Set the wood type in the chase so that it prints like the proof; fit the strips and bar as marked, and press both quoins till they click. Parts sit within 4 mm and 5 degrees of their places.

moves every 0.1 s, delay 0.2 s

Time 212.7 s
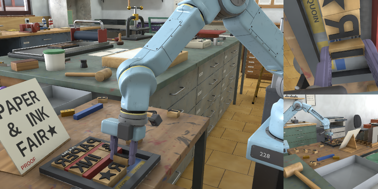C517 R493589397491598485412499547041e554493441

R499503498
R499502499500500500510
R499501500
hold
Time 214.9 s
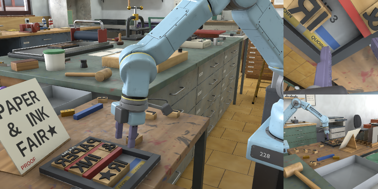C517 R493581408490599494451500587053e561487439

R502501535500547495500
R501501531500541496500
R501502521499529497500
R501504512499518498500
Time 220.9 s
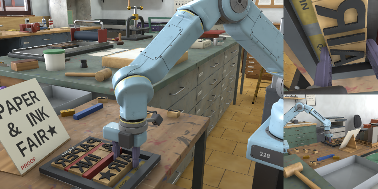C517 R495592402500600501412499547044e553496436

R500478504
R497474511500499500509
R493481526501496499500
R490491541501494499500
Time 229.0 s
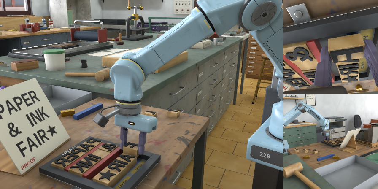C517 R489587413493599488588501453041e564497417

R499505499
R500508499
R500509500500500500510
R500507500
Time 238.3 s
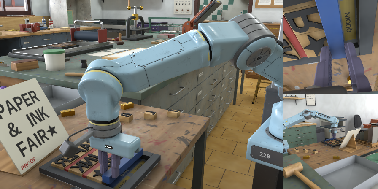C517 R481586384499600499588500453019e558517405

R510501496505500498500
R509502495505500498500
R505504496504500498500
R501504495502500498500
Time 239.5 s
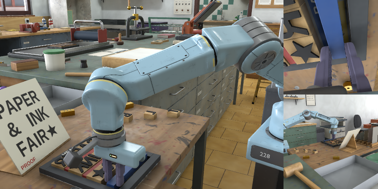C517 R483589381499600500588501453019e560518402

hold
hold
hold
R501496501
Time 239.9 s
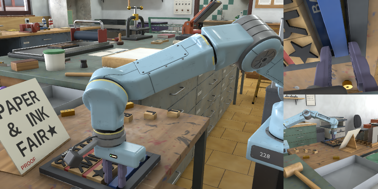C517 R483589381499600499588500453024e560517402

R504492503
R513493509501500500500
R523496514
R529499518
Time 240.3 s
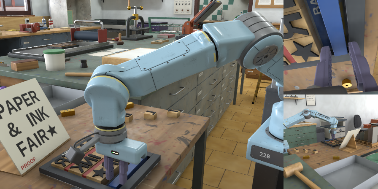C517 R485587382499600499588500453024e560516403

R530500519501500499500
R521505513
R511508507
R500507505
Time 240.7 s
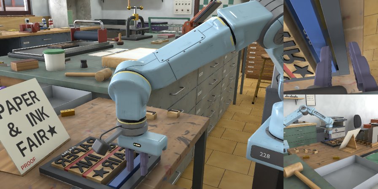C517 R496587390500600500588500453024e569505402

R494504505
R491504505
R492500504
R494499503
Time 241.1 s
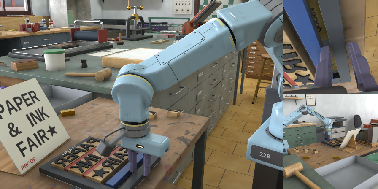C517 R496590392500600500588500453024e569504403

R493499504
R497499502500500501500
R500497500
R500492500
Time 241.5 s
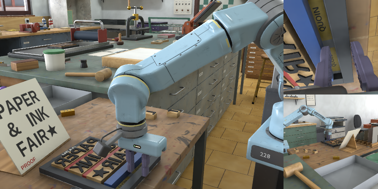C517 R496590392501600500588499453026e568505403

R498485502
R498480510500497501500
R498481521500494500537
R496487537500489500500
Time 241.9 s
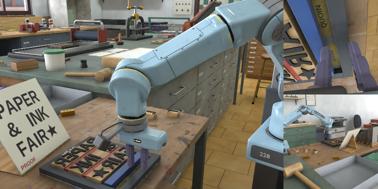C517 R495586393500600500589500454024e569503404

R494495551500485500500e489482532
R493499560500483500500
R492499564500482500500
R493500563500482500500
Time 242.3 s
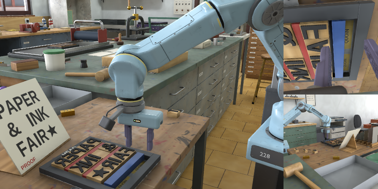C517 R493581410500600500596500470051e567496413

R493501563500482499500
R493500563500482500500
R493500563500482500500
R493499563500482500500
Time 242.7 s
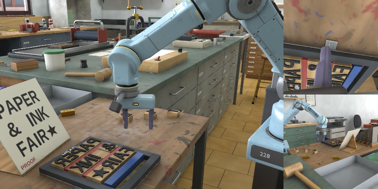C517 R489581438500600500600500498061e561491429

R492500564500482500500
R492500564500482500500
R493500563500482500500
R493500563500482500500
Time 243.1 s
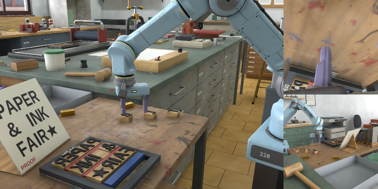C517 R486581466500600500597500525061e555490447

R493501563500482500500
R493501557500483500500
R494500548500486500500
R496501534500490500500
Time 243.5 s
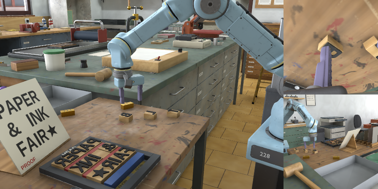C517 R483581493500600500587500550061e550493464

R498503520500494501500
R499503509500497501500
R500501503
hold
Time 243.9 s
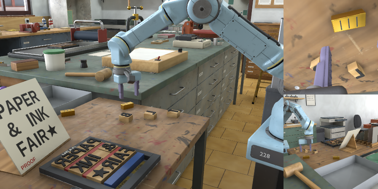C517 R481582506500600500579500561061e548497475

hold
R498503502500500500497
R497507505
R497514507
R497520507500499500500
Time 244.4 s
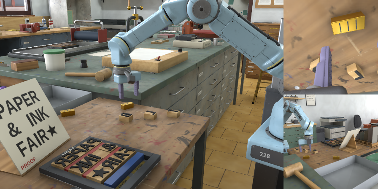C517 R481582507500600500579500561061e548497476

R498521504
R499516502
R501510501
R502506501500500500483
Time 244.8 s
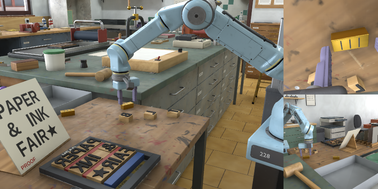C517 R479590509500600500578500562058e545502478

R502502501
hold
hold
hold
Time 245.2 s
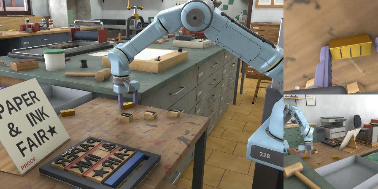C517 R480593510500600500578500562058e544503479

hold
hold
hold
hold
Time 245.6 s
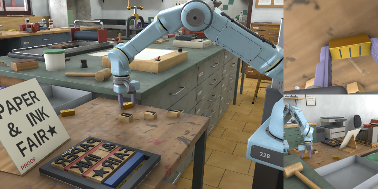C517 R480593510500600500578500562050e544503479

hold
hold
R500494500
R500486499
R500477494
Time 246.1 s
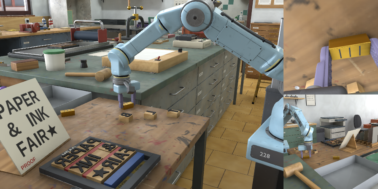C517 R480593510500600500578500562049e544503479

R501474486500499500500
R503479471500497500500
R505489456500495500500
R507496445500494500500
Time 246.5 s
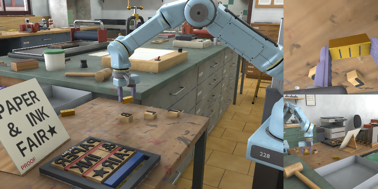C517 R480584507500600500578500562049e547498477

R508498440500494500500
R508499438500494500500
R507500438500494500500
R507500439500494500500
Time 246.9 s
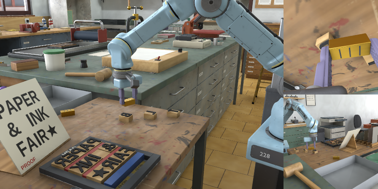C517 R483581485499600500573501569049e552492464

R507500439500494500500
R508500439500494499500
R508500439500494500500
R507500439500494500500
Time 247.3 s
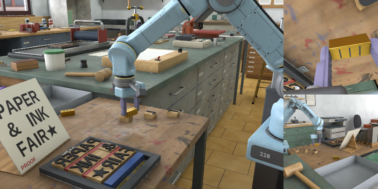C517 R487582458499600500566501575049e556488451

R507499438500494500500
R507500439499493500500
R508500438499493500500
R507500439500494500500
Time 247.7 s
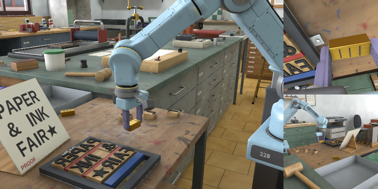C517 R490582432499600500559500580049e560489438

R507500440500494500500
R507501446500495500500
R506502454500496501500
R504504468499497500500
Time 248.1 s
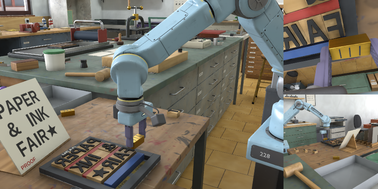C517 R494582405500600499551501586049e562492426

R502506481499498500500
R500505493
hold
hold
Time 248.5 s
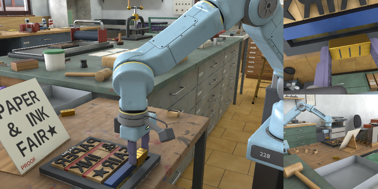C517 R496583391499600499547501588049e563496418

hold
R500503501
R500507501501500499500
R500508501
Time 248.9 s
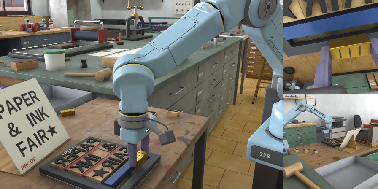C517 R496584390499600499547502588049e563496418

R499507501
R498504502
R496502503
R495500503
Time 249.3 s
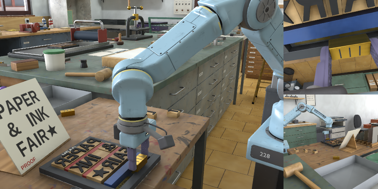C517 R495587390500600500547500588049e562498418

R495500503
R496500502
hold
R500499500
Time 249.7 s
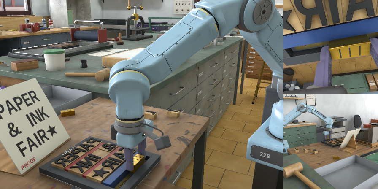C517 R494587391500600500547500588049e561499418

R502499501
R505499505
R507499509
R506499510
